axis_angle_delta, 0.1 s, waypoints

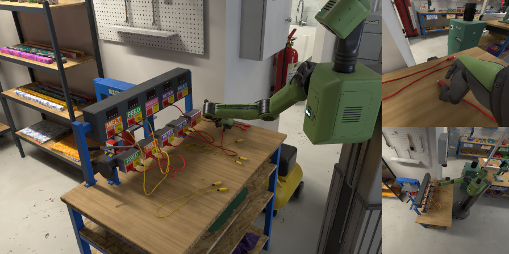R 347 -603 26, 8 -50 -86, -99 -13 -1, 10, tips 17 30 106, 18 65 108, 6 44 74, -10 40 66. Base. Camera 544 938 855, -1 -88 -47, -100 3 -3

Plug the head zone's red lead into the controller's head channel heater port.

position: -0.1 -0.1 0.0; rotation: 0.64 -0.35 0.69 0.9; gripper: 0.9; thumb: 0.0 0.0 0.0; index: -0.1 0.1 0.0; middle: 0.0 0.0 -0.1; ring: 0.0 0.0 0.0
base: 0.0 0.0 -0.1
